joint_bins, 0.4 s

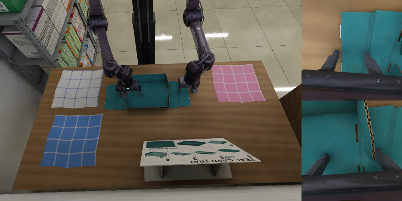R joints 14 5 -18 71 -55 -78 -108, 460 -106 15, 0 0 -100, -2 -100 0, 110. L joints 11 9 3 73 -67 -78 -122, 464 226 24, -1 -5 -100, -5 -100 5, 60. Torso joints 877. Base. Camera 964 12 871, -47 0 -88, 5 100 -2

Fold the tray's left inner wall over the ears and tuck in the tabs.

128 128 128 128 128 128 128 255 129 130 125 126 130 131 126 140 128 128 128 128
